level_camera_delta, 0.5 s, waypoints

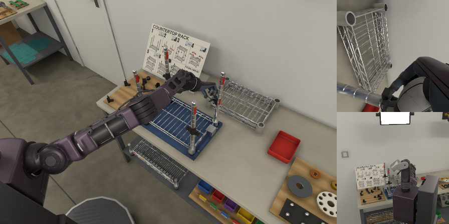R 168 742 687, 54 69 -48, 64 3 77, 4, tips 12 27 104, 13 50 106, 6 37 54, -8 36 48, -19 34 44. Base. Camera 934, -5 76 64, 100 6 0

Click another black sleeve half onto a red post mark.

R497500503501500500496t503506499i501492497m500500500r500499501l500500500 B500500501
